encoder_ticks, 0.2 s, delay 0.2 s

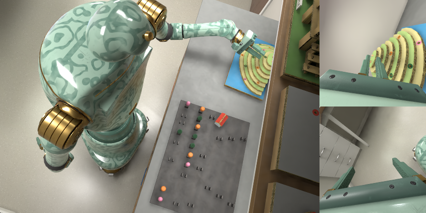R joints -2 21 -98 29 -83 51 26, -215 -260 529, -81 25 -53, 53 71 -47, 110. L joints 2 28 34 97 85 -45 -113, 514 540 976, 98 -1 -18, -18 -17 -97, 17. Torso joints 342. Base. Camera 332 -308 1945, -8 35 -93, 86 50 11
2025,2284,935,2381,1098,2627,2347,110,2071,2362,2436,3156,3012,1534,764,17,342,0,0,2048

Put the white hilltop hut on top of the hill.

2025,2282,935,2378,1099,2628,2345,110,2092,2490,2355,3173,3018,1360,1140,17,342,0,0,2048
